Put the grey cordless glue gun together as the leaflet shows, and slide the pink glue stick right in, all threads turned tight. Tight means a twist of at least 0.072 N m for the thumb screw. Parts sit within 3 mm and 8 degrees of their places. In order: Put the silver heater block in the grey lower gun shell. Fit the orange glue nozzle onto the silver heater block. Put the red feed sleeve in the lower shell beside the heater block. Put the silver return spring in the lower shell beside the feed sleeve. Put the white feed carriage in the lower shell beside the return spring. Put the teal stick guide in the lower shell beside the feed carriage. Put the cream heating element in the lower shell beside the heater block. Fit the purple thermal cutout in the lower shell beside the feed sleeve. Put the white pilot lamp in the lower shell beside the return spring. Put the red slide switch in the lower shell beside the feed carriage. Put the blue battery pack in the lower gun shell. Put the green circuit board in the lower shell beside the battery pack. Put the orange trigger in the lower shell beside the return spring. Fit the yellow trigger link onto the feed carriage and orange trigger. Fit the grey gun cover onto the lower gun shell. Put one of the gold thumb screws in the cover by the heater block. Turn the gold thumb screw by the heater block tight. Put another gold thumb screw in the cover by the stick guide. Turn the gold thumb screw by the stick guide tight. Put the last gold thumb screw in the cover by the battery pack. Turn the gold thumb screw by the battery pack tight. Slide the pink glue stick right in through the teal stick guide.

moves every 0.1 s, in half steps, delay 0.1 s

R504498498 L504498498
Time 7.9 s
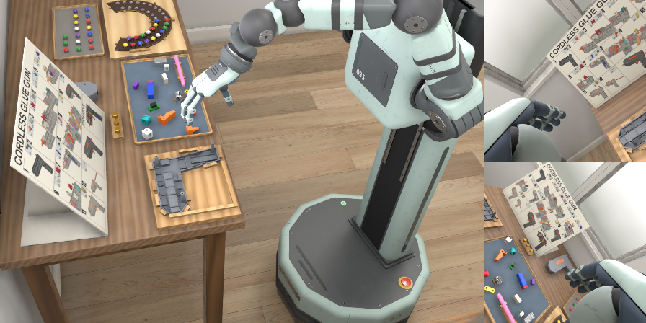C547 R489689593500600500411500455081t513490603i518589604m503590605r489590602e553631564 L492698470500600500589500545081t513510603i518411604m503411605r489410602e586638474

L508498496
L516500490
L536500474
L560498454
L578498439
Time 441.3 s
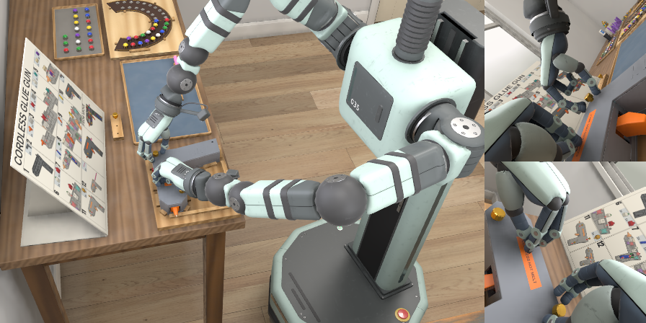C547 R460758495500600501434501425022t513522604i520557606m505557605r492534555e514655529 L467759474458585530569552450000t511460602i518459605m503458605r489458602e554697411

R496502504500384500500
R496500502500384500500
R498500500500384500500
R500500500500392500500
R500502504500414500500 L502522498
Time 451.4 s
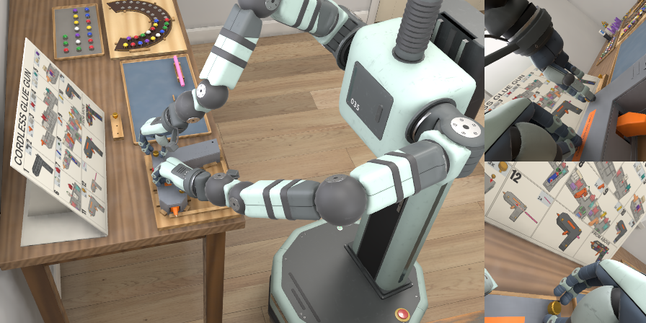C547 R459758496501600501405501533022t513522604i520557605m506556605r492534556e517659515 L467759474458585530569552449000t511460602i518459605m503458605r489458602e554697411

R498500504500388502500
R496500502500388502500
R496500502500390500500
R496500502500406500500
R498500502500430500500
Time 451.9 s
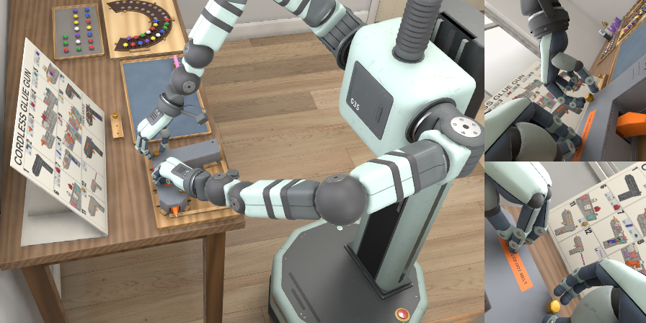C547 R459758497500600501421501439022t513522604i520557605m506556605r492534556e513654538 L467759474458586530569552449000t511460602i518459605m503458605r489458602e554697411

R498500500500460500500
hold
R500502500
hold
R500500500500500500500
R500500500
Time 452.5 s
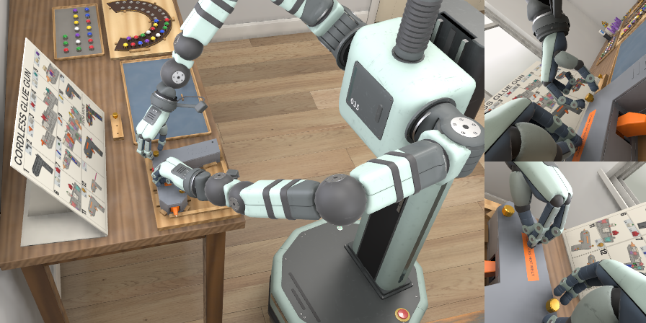C547 R459758497500600501438500422022t513522604i520557605m506556605r492534556e510657544 L467759474458586530569552449000t511460602i518459605m503458605r489458602e554697411

R500502500t500502500i500498500m500497500
R502504500502500498500t500504500i500496500m500495500
R504506498502498498500i500496500m500495500
Rt500504500i500496500m500495500
Rt500503500i500496500m500495500
Rt500503500i500496500m500495500
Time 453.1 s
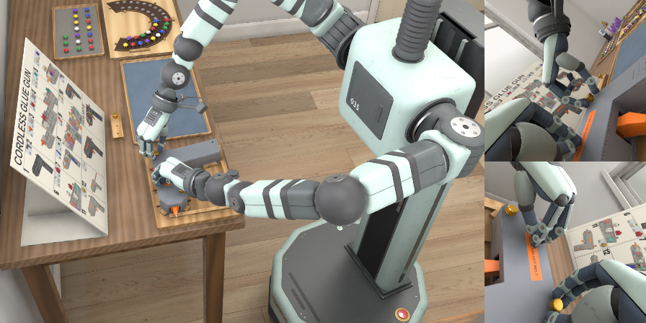C547 R459758496500600501439501421012t513526604i520552605m506550605r492534556e510657543 L467759474458586530569552449000t511460602i518459605m503458605r489458602e554697411

R500500500500508500500t500504500i500495500m499500500
R500500500500522500500t500502500i500501500m500501499
R500500500500540500500t501508497i499496498m499494497r500500499
R500500500500558500500t502516494i498492497m499490496r500500497
R500500498500570500500t502514495
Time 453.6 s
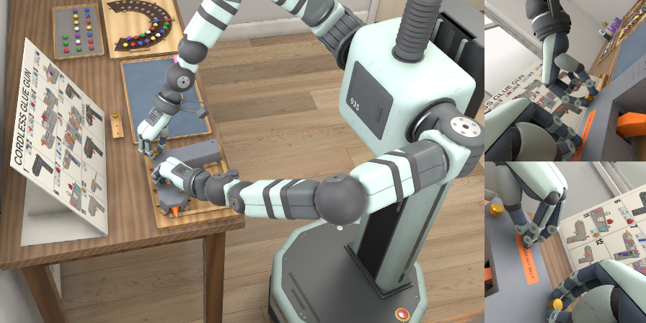C547 R459758497501600501424501435007t512529604i520550605m505547605r492534555e511656541 L467759474458586530569552449000t511460602i518459605m503458605r489458602e554697411

R500500498500574500500t502516494i498490497m500493497
R500500498500574500500r500500498
R498500498500576500500t503519492i498490495m500493496r500500498
R498500498500576500500t504521491i498489495m500492496r500500498
R498500498500576500500t505524489i498488495m500491495r500500498
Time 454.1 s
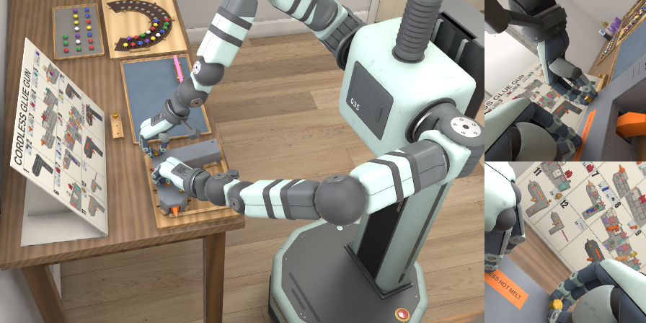C547 R459758497501600501400501496004t511530604i520549605m505545604r492534551e515655527 L467759474458586530569552449000t511460602i518459605m503458605r489458602e554697411

R498498498500578500500r500500498
R498498496500578500500r500500498
R498500496500576502500r500501498
R496500496500574500500
R496498498500576500500t509523489
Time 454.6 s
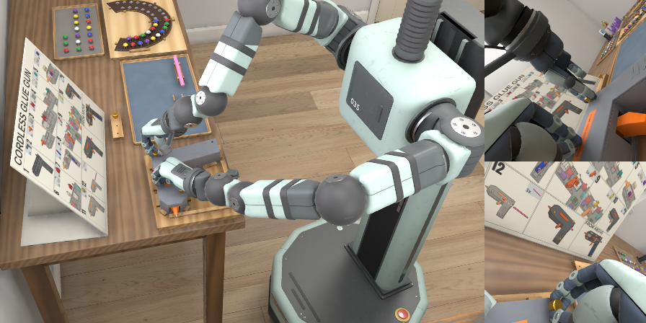C547 R459758496500600501420500560003t508531603i520547605m506546605r492534548e517662512 L467759474458586530569552449000t511460602i518459605m503458605r489458602e554697411

R496498498500576500500
R496500500500576500500t512523489m498488494r500501499
R496500502498576500500
R496498502498570500500
R496498502498554500500t514522490i497489495m502494497
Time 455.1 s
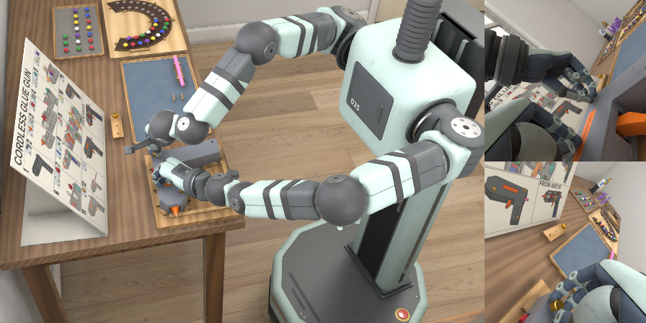C547 R459758496500600500475500597000t507532602i520547604m502542603r492536547e517678500 L467759474458585530569552450000t511459602i518459605m503458605r489458602e554697411

R496498502498536500500
R496498502
R496498502500504500500
hold
L502524498
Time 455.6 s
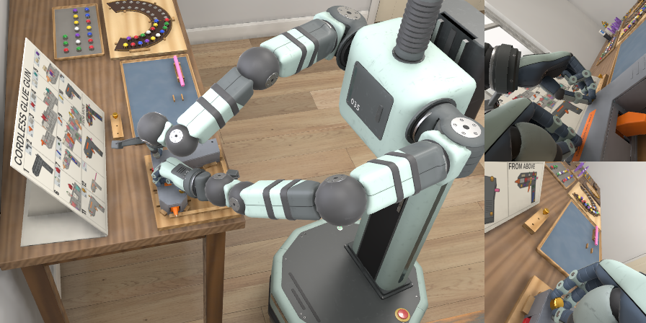C547 R459758495499600500497500600000t508534602i521549605m504543603r492536547e518691495 L467759474458585530569552450000t511459602i518459605m503458605r489458602e554697411

R500500502t514520490i496486494
hold
hold
hold
Rt509513494i498490496m500497498
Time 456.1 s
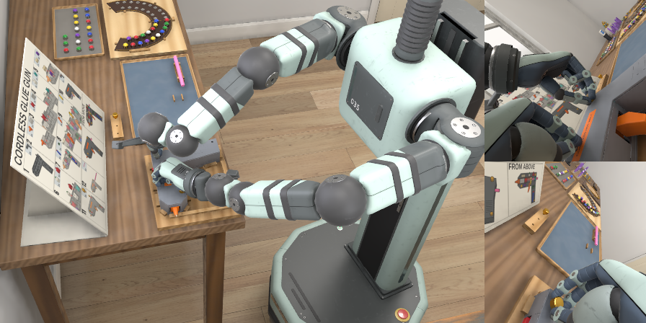C547 R459758495499600500497500600000t510533603i520550605m504542603r492536547e518690495 L467759474458585530569552450000t511459602i518459605m503458605r489458602e554697411

Rt502503499i499497499m500499500
Rt499500500i500501500m500501500
Rt500499500
Rm500501500
Rt501499500i499501500m500502500
Rt501497500i499503500m500505500
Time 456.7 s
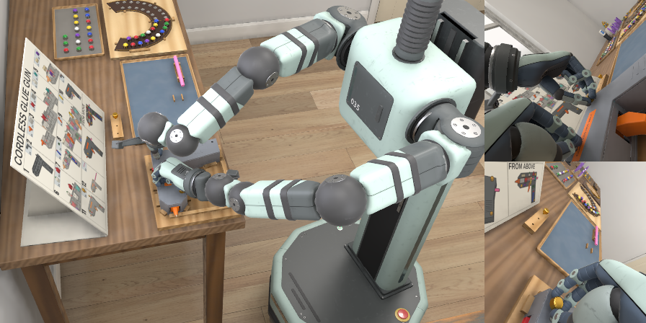C547 R459758495500600500497500600004t509531603i521552606m504544604r492536547e518690495 L467759474458585530569552450000t511459602i518459605m503458605r489458602e554697411

Rt502492501i499507500m500512501r500499503
Ri499507499m501515501r500498505
Rt502494501i500504499m502513501r500499506
R500502502i500499500m502504501r500499505
Ri500497501m501499501
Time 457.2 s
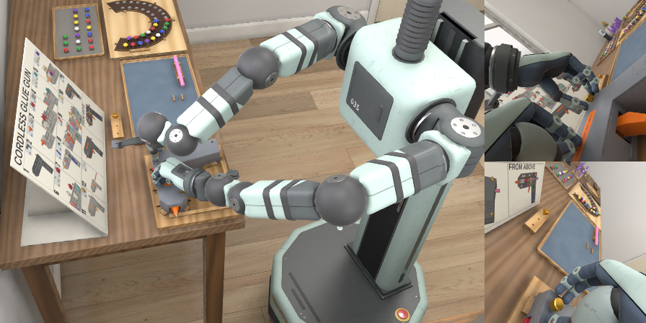C547 R459758495500600500497500600023t512523604i520559605m505559604r492534552e518690495 L467759474458585530569552450000t511459602i518459605m503458605r489458602e554697411

R500502504500494500500r500500502
R498500506500472500500m500498500e494452518
R498500508500444498500
R498500504500418500500
R498500500500402500500e502402556
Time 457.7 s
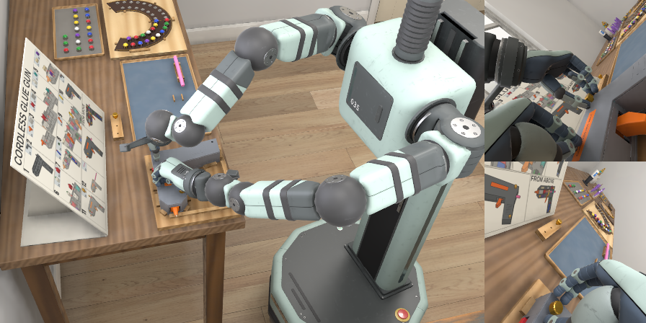C547 R459758496501600500470500595022t512522604i520556606m505557605r492534555e517681499 L467759474458585530569552449000t511459602i518459605m503458605r489458602e554697411

R500500498500392500500
R502500500500388500500
R502502502500386500500
R500502504500388500500
R500500502498410500500
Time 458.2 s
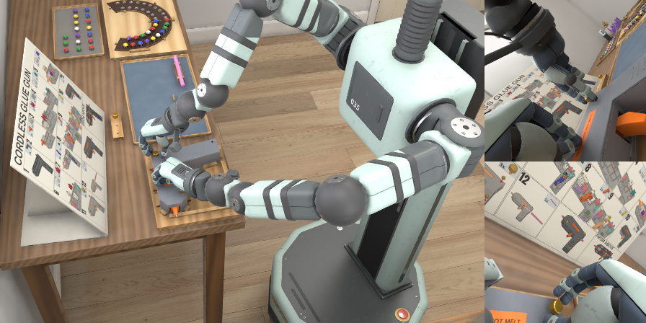C547 R459758496501600501404500527022t512522604i520556606m506557605r492534555e517659515 L467759474458585530569552450000t511459602i518459605m503458605r489458602e554697411

R500500500498434500500
R500500500500464500500
hold
R498500500500498500500
hold
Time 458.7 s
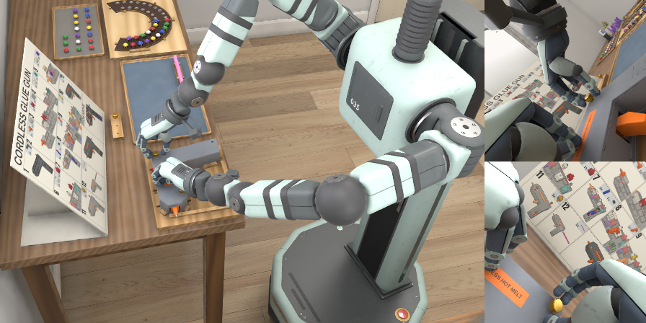C547 R459758496500600501401501487022t512522604i520556606m506556605r492534555e516654526 L467759474458585530569552449000t511459602i518459605m503458605r489458602e554697411

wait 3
R500502500
R500504500
hold
hold
Ri500497499m500499500
R498502502t501504500i500493499m500495500
Ri500494500
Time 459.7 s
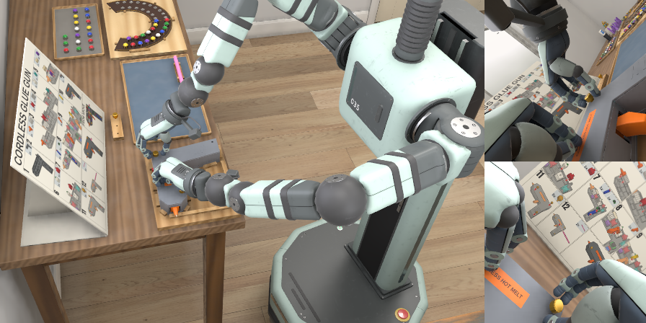C547 R459759496500600501401501487021t512522604i520556606m505556605r492534555e516654526 L467759474458585530569552449000t511459602i518459605m503458605r489458602e554697411

Ri500496500m500495500
Rt500503500i500495500m499500500
R500502502502502498500t500503501i500495500m500501500
R500502500500514498500t500504500i500499500
R500502500500528500500t500505500i500500499
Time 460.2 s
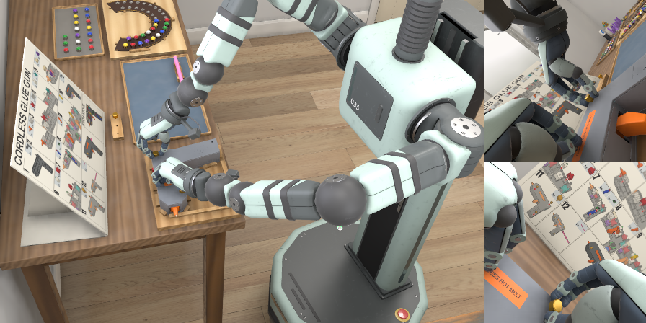C547 R459758497501600501401501487012t513526605i520549606m505554606r492534555e516654526 L467759474458585530569552450000t511459602i518459605m503458605r489458602e554697411

R500502500500544500500t501509497i499493498m500494498
R500502500500558500500t503518493i498488496m499489496r500500498
R500502500500566500500t504526488i497485494m499483493
R502502500500566500500t506526488i497488495m498483492r500500497
R502502502500568500500t509525489i497491496m497481491
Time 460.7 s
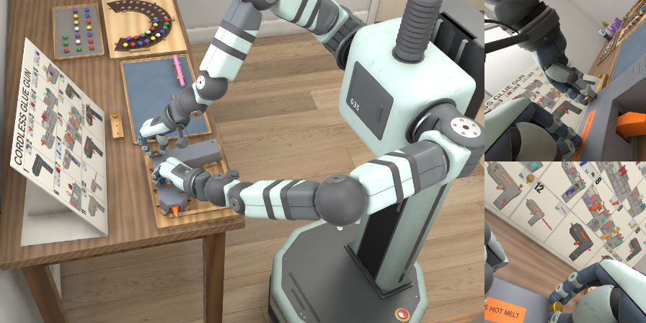C547 R459758496501600500404501527010t509528604i520545605m507556607r492534554e517658517 L467759474458585530569552450000t511459602i518459605m503458605r489458602e554697411

R500502502500568498500m496479490r500500498
R500502506502568498500t509524489i498492496m497481492r500500498
R504504512502568498500
R512502512502568496500t503518491r500500498 L504522500
R514502512500566496500i499493497m498481492r500500498 L506522500
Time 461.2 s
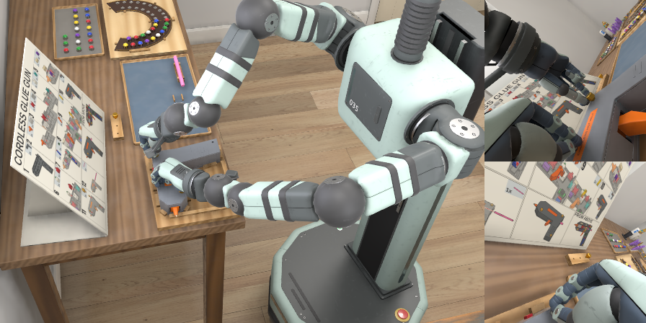C547 R457758495499600500435499576000t512536602i518540603m507558607r492534551e517667506 L466759474458585531569552450000t511459602i518459605m503457605r489458602e554697411

R514502512500546496500r500500498
R518502510t504515493i498492497m495481492r500501498 L506520500
hold
R504498502500500500500m495482492
R506498504i498493497m496481491r499501499
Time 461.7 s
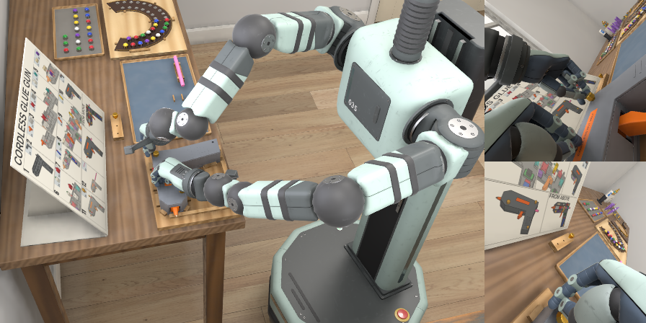C547 R455758495498600499460500592000t511547597i519538603m509555607r492535548e517675502 L466759474458586530569552450000t511459602i518459605m503458605r489458602e554696411

Rt503507496i498492497
hold
Rt503509495i498493498r500501500
R500500500500500500500t502508496i498495498m496487494
Rt501502500i499499500m497490496r500501498
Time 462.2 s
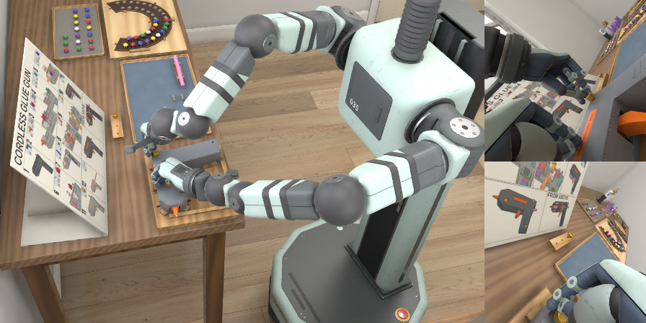C547 R456758496498600499461500592000t512546598i520536603m508550606r491536547e517675502 L467759474458586530569552450000t511459602i518459605m503457605r489458602e554697411

Rt500494504i500502501m498493498
Rt500491504i500503501m500495498r500500499
Rr500499502
Rr500499504
Ri501501500m500495498
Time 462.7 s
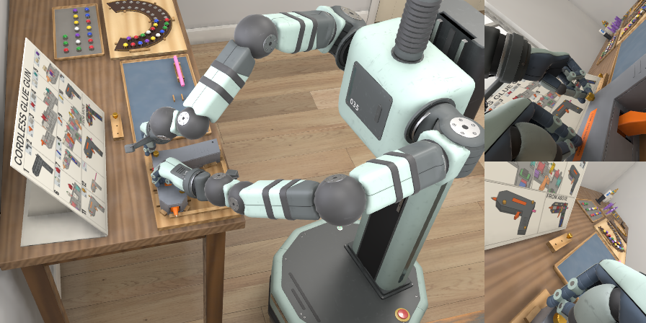C547 R456757496497600499461499592000t511544600i521539605m505549606r491536546e516675502 L467759474458586530569552450000t511459602i518459605m503457605r489458602e554697411

Rt500491504i501503501m500497498r500499503 L504520500
Rt500484504i502510502m500503499r500499504
Rt500478504i502517502m500508499r501498506 L504522500
Rt500476504i501518501m500509499r500499505
Rt499479503i500511499
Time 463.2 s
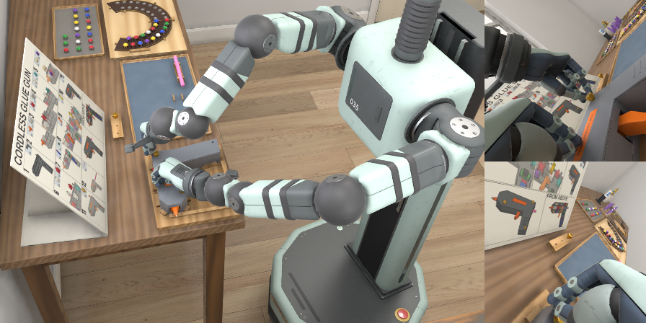C547 R456757496497600499461500592001t513536602i522547607m506552605r491534552e516676502 L467759474458586530569552450000t511459602i518459605m503457605r489458602e554697411

R500500502t500491501i499506499r500500501
Rt500498500
Rt500502500
Ri499501499
Rt501501500i499500499
R500496500
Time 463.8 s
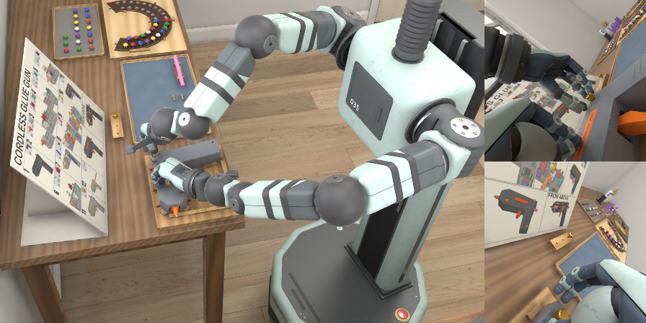C547 R456758495497600499460500592026t512519604i521559605m506558605r492534555e517676502 L467759474458585530569552450000t511459602i518459605m503457605r489458602e554697411

R500492500
R500486500
R500480500500498500500
R500482502500484500500
R500490502502464500500
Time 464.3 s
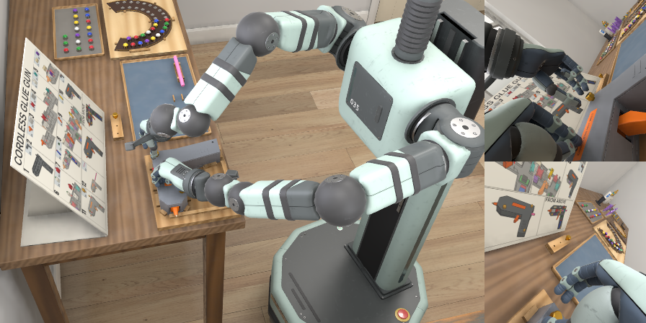C547 R456754495497600499459500591026t513520604i520558605m506558605r492534555e517674502 L467759474458585530569552450000t511459602i518459605m503457605r489458602e554697411

R500496502502434500500
R502498500502408500500
R504498500500394500500
R504500500500390500500
R502500502502388500500
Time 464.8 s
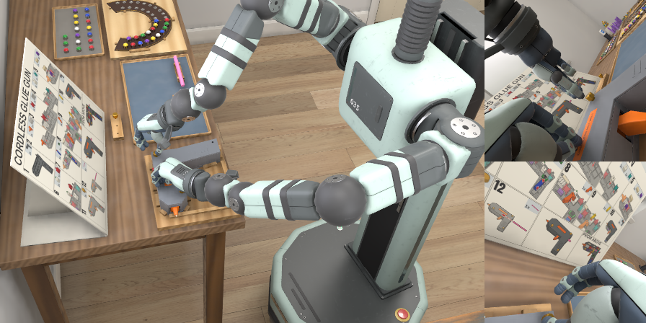C547 R457754495499600499409499541026t513520604i520558605m506558605r492534555e519659513 L467759474458585530569552450000t511459602i518459605m503457605r489458602e554697411

R502500502502388500500
R502498502502388500500
R502498502500388500500
R500500502500388500500
R500500502500388500500
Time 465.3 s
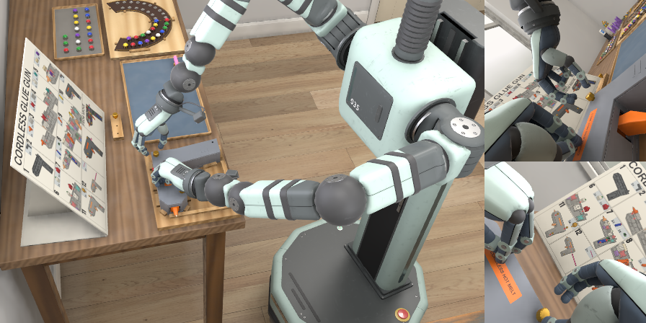C547 R458754496500600500417500445026t513520604i520558605m506558605r492534555e515652536 L467759474458585530569552450000t511459602i518459605m503457605r489458602e554697411

R500500500500390500500 L504524500
R502500500500394500500 L504522500
R502502502500416500500
R502502502500448500500
R502500500500476500500
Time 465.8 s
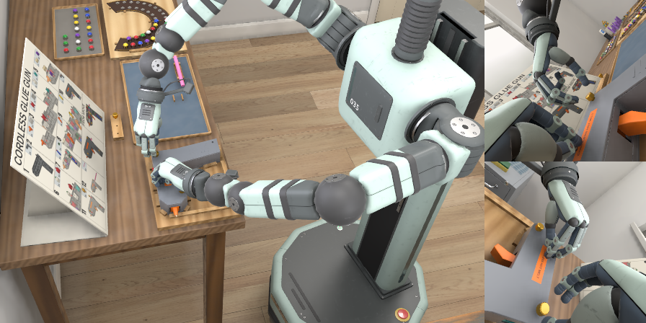C547 R458754496500600500488500401026t513520604i520558605m506558605r492534555e507662546 L467759474458586530569552450000t511459602i518459605m503457605r489458602e554697411

hold
hold
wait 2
R500504500t500501500i500499500m500498500
R502510500502500500500i499500500m500499500
R502516500t501510498i499496499m499496499r500500499
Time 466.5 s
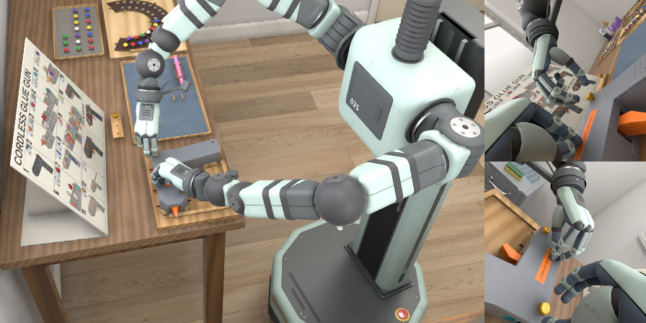C547 R458754496500600500494500400026t513520604i520558605m506558605r492534555e506664546 L467759474458586530569552450000t511459602i518459605m503457605r489458602e554697411

R504520502502500500500t500502500i500498500m500498500r500500501
R504518502502500500500t500503500i500499500m500498500r500501500
R502514500t501511497i499495499m500494498r500500498
R500506500t500499501i500499501m500500501r500500499
Rt500504499i500498500m500498500
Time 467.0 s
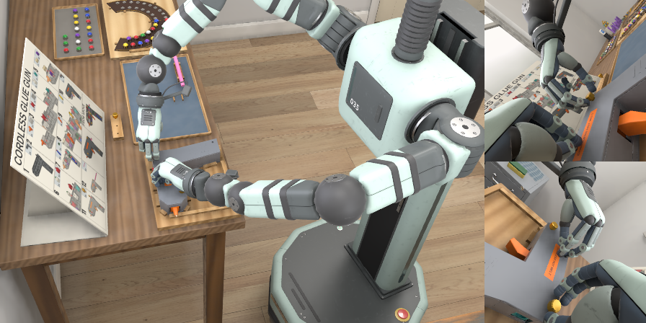C547 R459758496500600501495501400015t513527603i519555604m505554604r492534555e505666545 L467759474458586530569552450000t511459602i518459605m503457605r489458602e554697411

Rt499494502i501502501m500503502r500500501
Rm500502500r500500501
hold
Rt500498500m500501500
R502500500
hold
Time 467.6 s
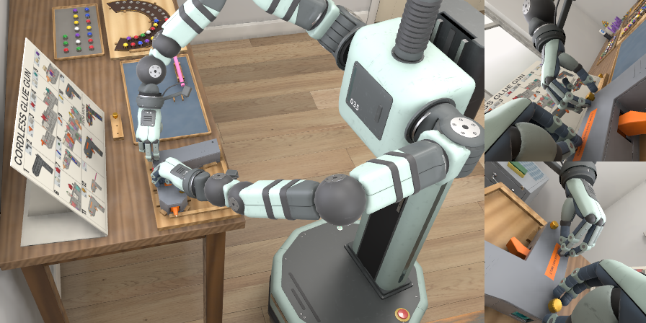C547 R459758496500600501495501400020t512523605i520555605m505555605r492534555e505666545 L467759474458586530569552450000t511459602i518459605m503457605r489458602e554697411

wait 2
Ri500501500m500501500
hold
R502500500500498500500
hold
R500500500500498500500
R500500500500498500500
hold
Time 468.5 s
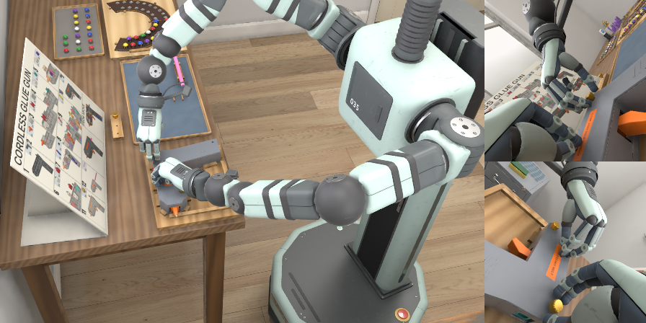C547 R459758496500600501496501400021t512523604i520556605m505556605r492534555e505666545 L467759474458586530569552450000t511459602i518459605m503457605r489458602e554697411

hold
R500500500t500504500i500496500m500496500
Rt500505500i500495500m500495500
Rt500505500i500495500m500495500
Rt500504500i500494500m500495500
Rt500504500i500494500m500495500
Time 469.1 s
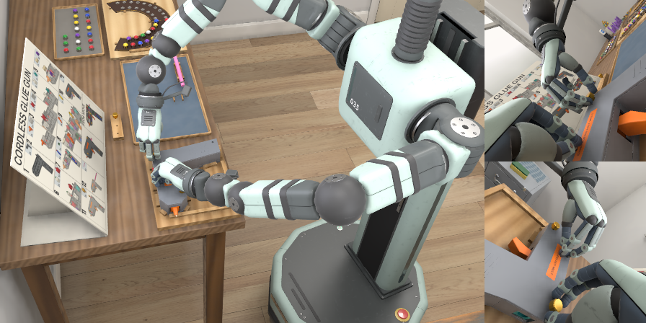C547 R459758496500600501496501400012t513527604i520552605m505552605r492534555e505666545 L467759474458586530569552450000t511459602i518459605m503457605r489458602e554697411

R500500500500502500500t500504500i500499500m500495500
R500500502500514500500t500505499i499496499m500498499
R500500502500532500500t502515494i498492496m499494496r500500498
R500500500502552500500t502519492i498489496m499492495
R500500500500566500500r500500497
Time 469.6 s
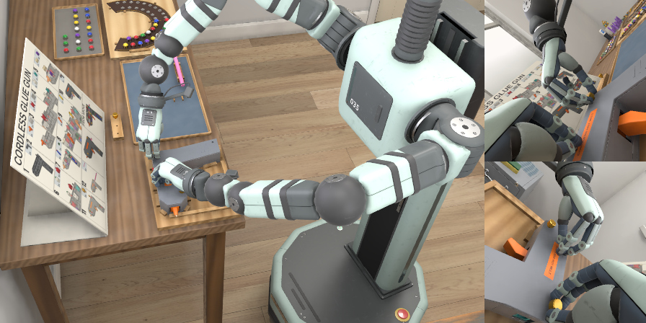C547 R459758496500600501485501401007t512530605i520549606m505549605r492534555e505664545 L467759474458585530569552450000t511459602i518459605m503457605r489458602e554697411

R500498498500572500500t504517493i497488496m500492497
R500498498500574500500r500500498
R500498498500576502500r500500498
R500500498500576502500
R498500498500574500500t509517493i497491496r500500498
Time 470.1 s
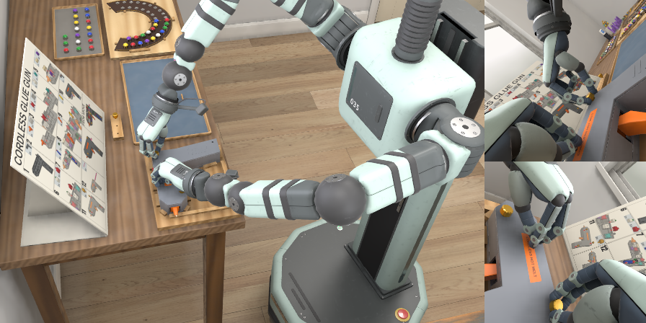C547 R459758496501600501429501429004t508531603i521547605m505548605r492534551e511656541 L467759474458585530569552450000t511459602i518459605m503457605r489458602e554697411

R498498500500576500500t511520492i497490496m499489495r500500498
R498498500500578500500t513523491m499488494r500501498
R500500500500576500500t515525489i497489495m499487493r500501498
R500500498500576500500t516524489
R500498496500576498500t510522490m500491495r500501499
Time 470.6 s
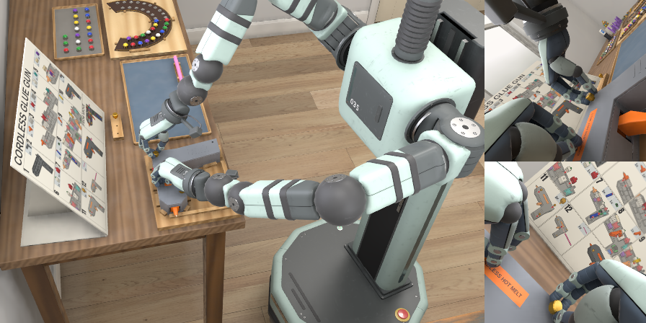C547 R459758497501600501401501489000t505533603i520547605m505544604r492535548e516654526 L467759474458585530569552450000t511459602i518459605m503457605r489458602e554697411

R500498494500576498500t510522490i497485494m500492496
R502500494500576500500
R504500494500576500500
R506502494500572498500m501489494
R506502492498560498500
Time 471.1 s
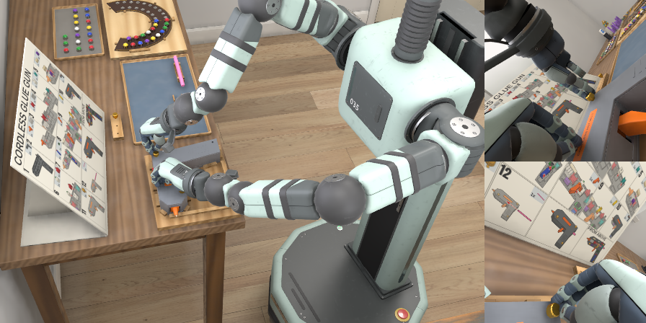C547 R458758497500600501416499554000t505542600i517544605m503545605r492536547e518661512 L467759474458586530569552450000t511459602i518459605m503457605r489458602e554697411

R504502492498544498500i500488495m499487493
R504500492500524496500t510513494i500488495
hold
hold
Rt510513494i497489495m496486493
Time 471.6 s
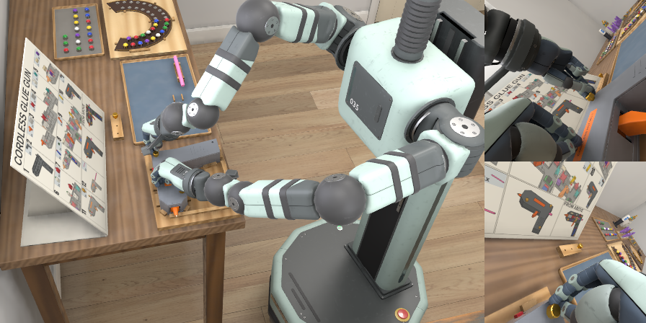C547 R458758497500600501439499579000t505544599i520542605m508547606r492536547e517668506 L466759474458586530569552450000t511459602i518459605m503458605r489458602e554697411

R500500500500500500500
Rm497485492
R502500498i498489495
Rm500484491
hold
